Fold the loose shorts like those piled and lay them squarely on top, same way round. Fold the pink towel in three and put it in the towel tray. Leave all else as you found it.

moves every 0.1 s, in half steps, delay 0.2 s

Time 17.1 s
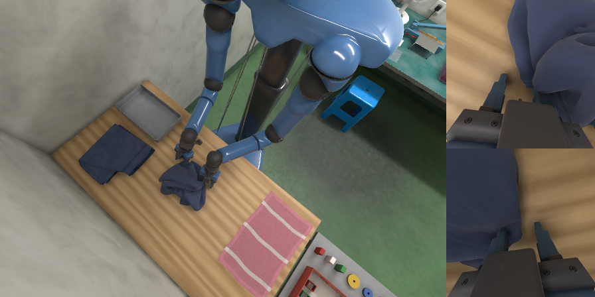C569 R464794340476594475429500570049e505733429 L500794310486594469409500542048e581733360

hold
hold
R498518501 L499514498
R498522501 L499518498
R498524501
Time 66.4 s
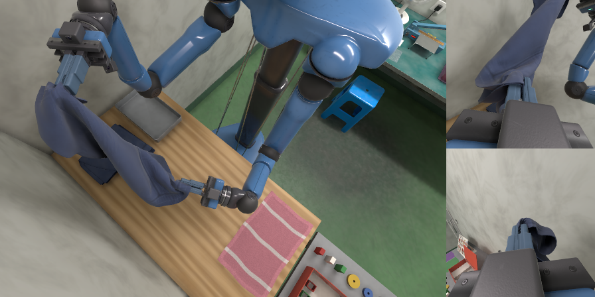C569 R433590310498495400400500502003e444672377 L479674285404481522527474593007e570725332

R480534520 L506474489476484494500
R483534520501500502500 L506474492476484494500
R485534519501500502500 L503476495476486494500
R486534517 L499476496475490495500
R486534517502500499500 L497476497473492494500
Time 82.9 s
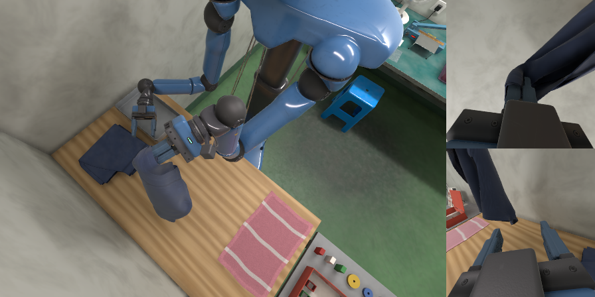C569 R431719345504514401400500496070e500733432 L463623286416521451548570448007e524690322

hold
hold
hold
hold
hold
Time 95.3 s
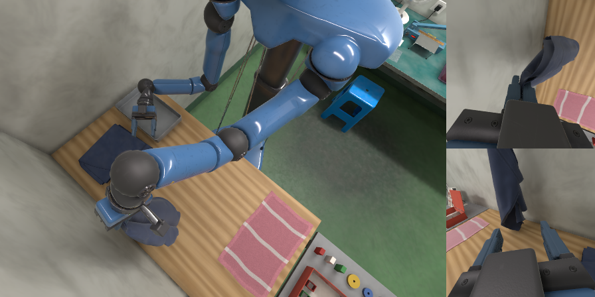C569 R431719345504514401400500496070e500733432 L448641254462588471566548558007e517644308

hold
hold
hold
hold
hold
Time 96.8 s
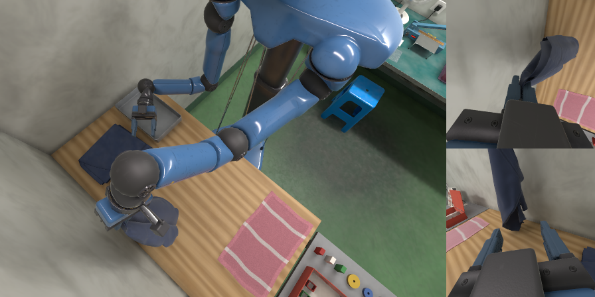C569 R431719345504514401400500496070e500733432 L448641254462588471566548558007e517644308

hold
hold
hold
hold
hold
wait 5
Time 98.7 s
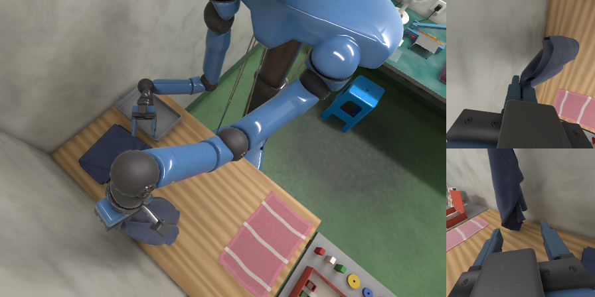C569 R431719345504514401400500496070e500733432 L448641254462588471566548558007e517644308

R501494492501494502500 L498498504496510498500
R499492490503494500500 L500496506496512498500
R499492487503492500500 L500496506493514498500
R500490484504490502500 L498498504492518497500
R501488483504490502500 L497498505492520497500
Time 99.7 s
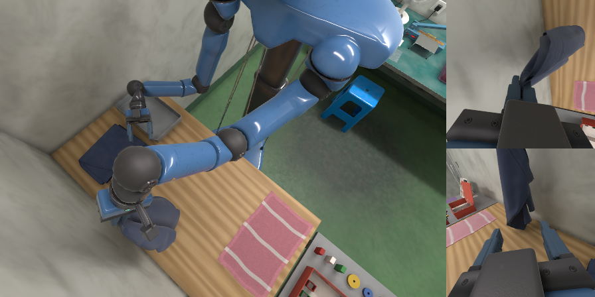C569 R430715337518520404402499481070e489731426 L447641256459586470580550533007e517646308

R501490483504490502500 L500498506490518498500
R498490483504490502500 L498496507490520498500
R498488483504488502500 L498496507490520495500
R500488484504488502500 L498496507490520495500
R500490484504490502500 L497498508492518497500
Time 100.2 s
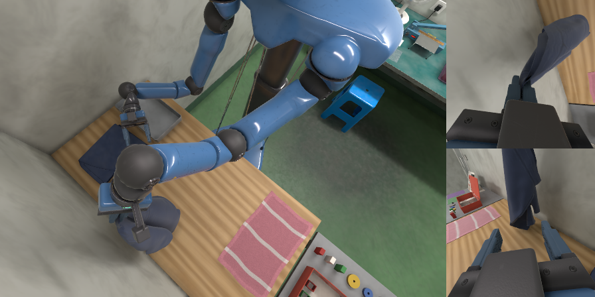C569 R430713332527524407404498472073e481728422 L446641257456585471586549513007e516648309

R500490484504490502500 L495498507492518497500
R501490483504490502500 L498496507492520497500
R500488482503490503500 L498496507492520497500
R498488483503488503500 L500498506492520497500
R500488484504488502500 L498498507490520495500
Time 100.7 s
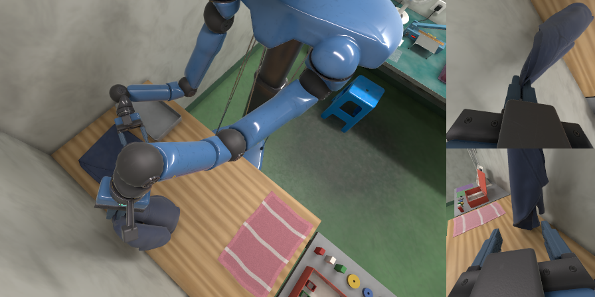C569 R430710327536528411408498462073e474725416 L445641259454584472589546492007e516649309

R500490484504490502500 L497498505490518495500
R498490483504490502500 L497496508490518498500
R500488484504490502500 L497496508490520498500
R500488484504490502500 L498498507492520497500
R500490484505490503503 L500498506492520497500
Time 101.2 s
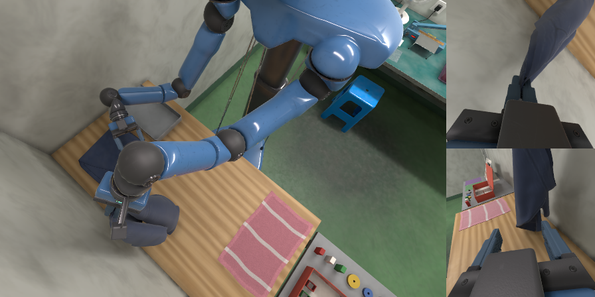C569 R429707323545531416412498452073e467720411 L444641260452583473587541472007e516650309

R498490483504490502500 L500498506490520495500
R500488484504488502500 L498498507490518495500
R500488484504488502500 L497496508492518497500
R498488486504490502500 L497496508492520497500
R497490484503490503500 L498496507492520497500
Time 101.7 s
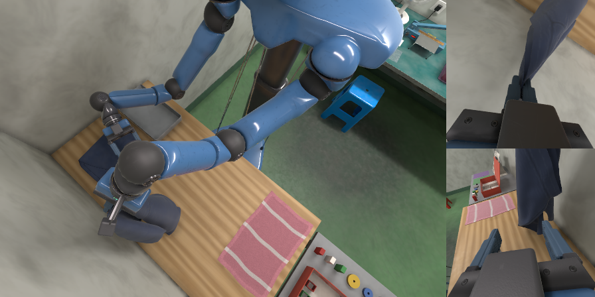C569 R429704318553536423418498443076e461714405 L443641262451583475582534454007e516650309

R500490484503490503500 L498498507492520497500
R500488484504490502500 L498498507492520497500
R500488484504490502500 L498498507490518498500
R498490486504490502500 L498496507490518498500
R499490487504490502500 L498498507492516497500
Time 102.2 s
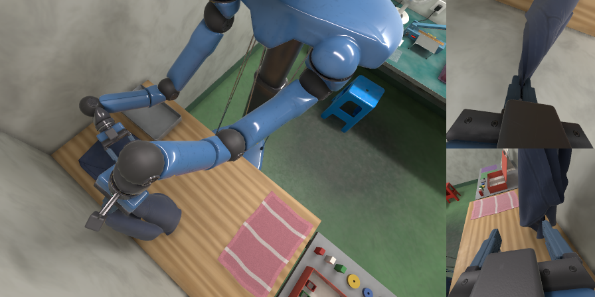C569 R428702313560539430424499435076e455707398 L442641263449583478572527436007e516650309

R499492490504492502500 L500496506495512497500
R501494492501496502500 L500498506495510497500
R500494494501496502500 L500496503496508498500
hold
L503496500500502500500
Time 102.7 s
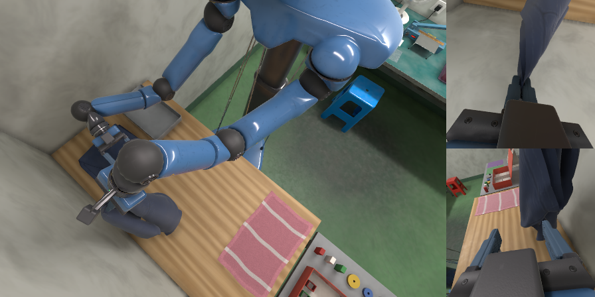C569 R428700310564542435429500430076e451701394 L441641265449583479564521426007e516650310

hold
L501498502
hold
hold
hold
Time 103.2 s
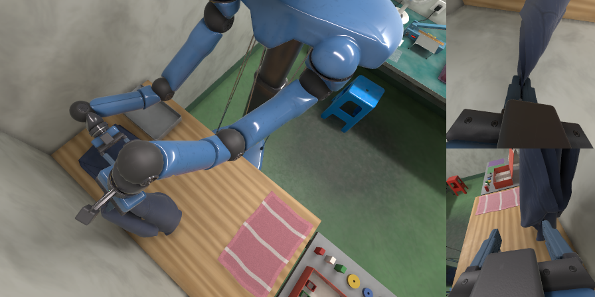C569 R428700310564542436430500429076e451700393 L441641264448583479563520425007e516650310

hold
hold
hold
hold
hold
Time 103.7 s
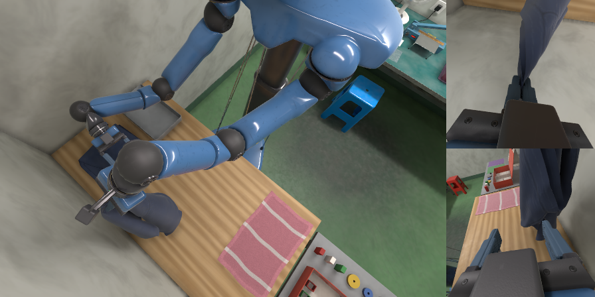C569 R428700310564542436429500429076e451700393 L441641265448583479563520425007e516650310

hold
hold
hold
hold
hold
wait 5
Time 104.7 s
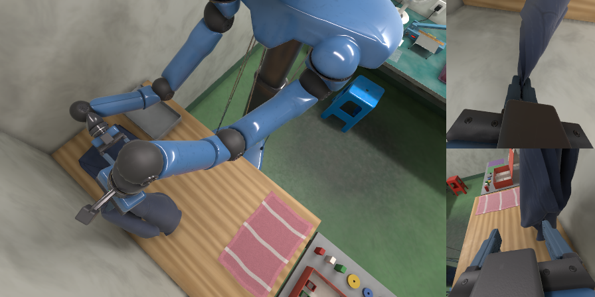C569 R428700310564542436429500429076e451700393 L441641265448583479563520425007e516650310

hold
hold
hold
hold
hold
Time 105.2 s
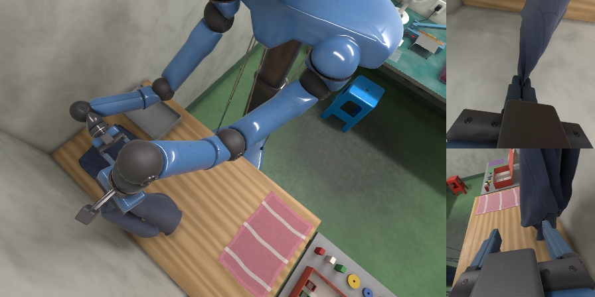C569 R428700310564542436429500429076e451700393 L441641265448583479563520425007e516650310

hold
hold
hold
hold
hold
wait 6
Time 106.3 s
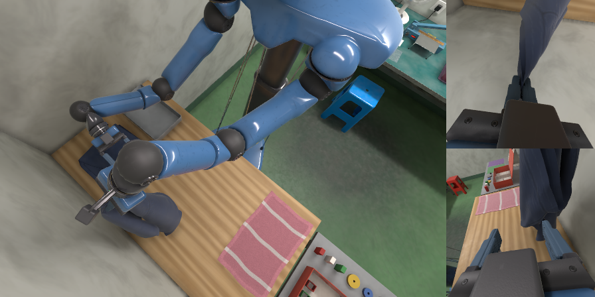C569 R428700310564542436429500429076e451700393 L441641265448583479563520425007e516650310

hold
hold
hold
hold
hold
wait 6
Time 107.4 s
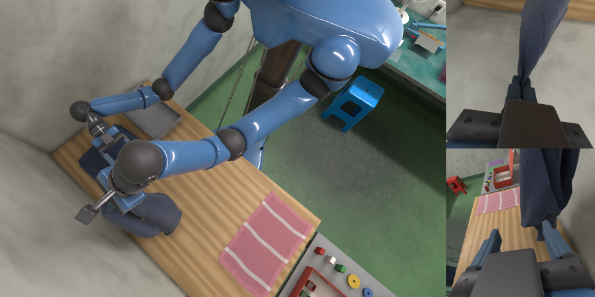C569 R428700310564542436429500429076e451700393 L441641265448583479563520425007e516650310

hold
hold
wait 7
R500496500 L501494502
R500484500e500486500 L501482502e500488500
R501468502e500470500 L503466503e500470500
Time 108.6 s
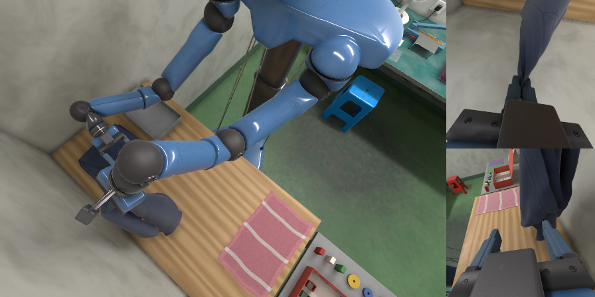C569 R428700310564542436429500429076e451700393 L441641265448583479563520425007e516650310

R501454502e500458500 L503452503e500458500
R504448502e499456498 L503444503e500450500
R504452502e500458500 L503450503e500454500
R501456502e500458500 L501456502e500460500
R500462500e500460500 L500462500e500464500
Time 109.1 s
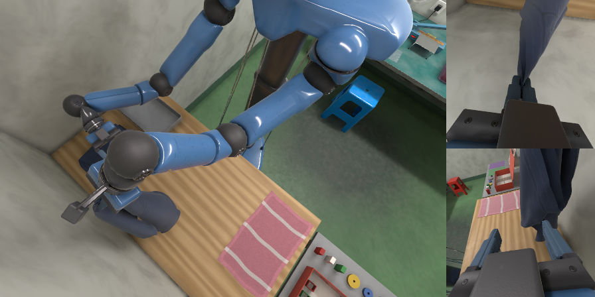C569 R428690310564542436430500429076e451691392 L441631265448583479563521425007e516641310

R500472500e501464502 L500470500e500472500
Re503480503
hold
hold
hold
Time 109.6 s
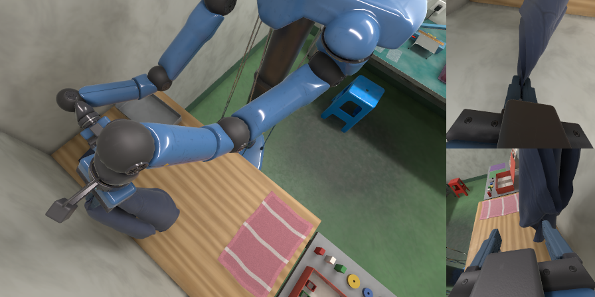C569 R428682310564542436430500429076e451682393 L441623265448583479563520425007e516632310

hold
hold
hold
hold
hold
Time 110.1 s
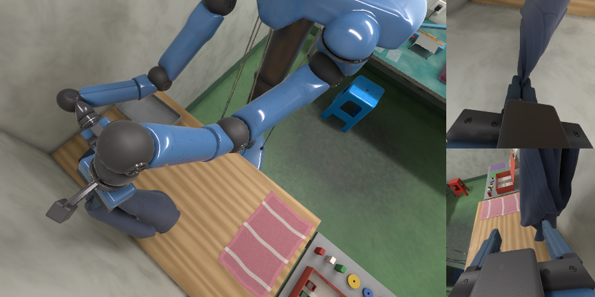C569 R428682310564542436429500429076e451682393 L441623265448583479563520425007e516632310

hold
hold
hold
hold
hold
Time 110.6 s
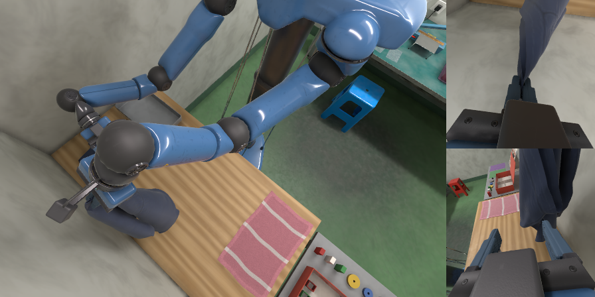C569 R428682310564542436429500429076e451682393 L441623265448583479563520425007e516632310

hold
hold
hold
hold
hold
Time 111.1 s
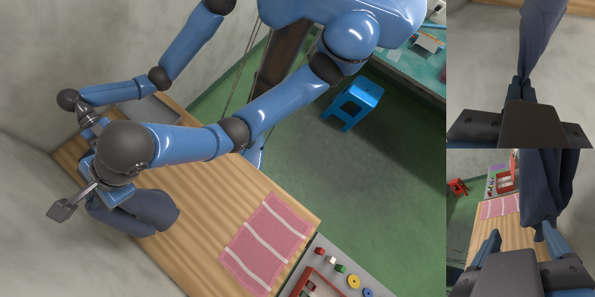C569 R428682310564542436429500429076e451682393 L441623265448583479563520425007e516632310

hold
hold
hold
hold
hold
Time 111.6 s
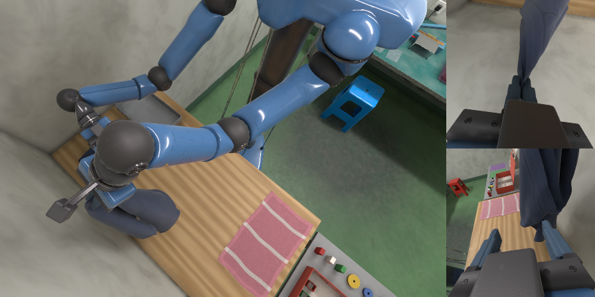C569 R428682310564542436429500429076e451682393 L441623265448583479563520425007e516632310

hold
hold
hold
hold
hold
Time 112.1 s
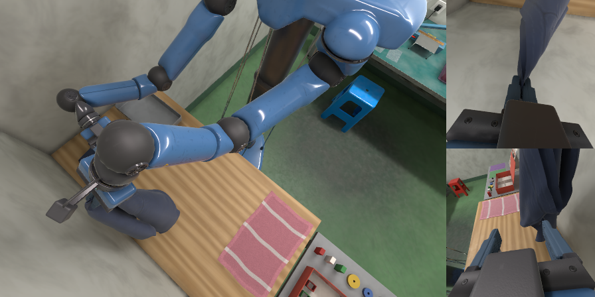C569 R428682310564542436429500429076e451682393 L441623265448583479563520425007e516632310

hold
hold
hold
hold
hold
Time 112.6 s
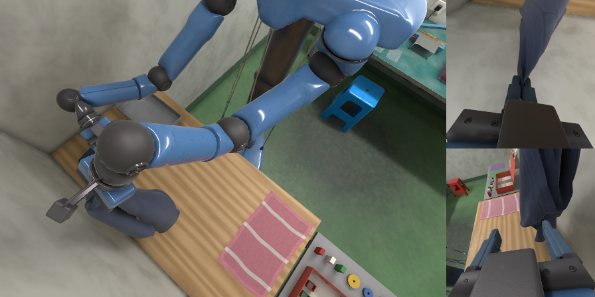C569 R428682310564542436429500429076e451682393 L441623265448583479563520425007e516632310

hold
hold
hold
hold
hold
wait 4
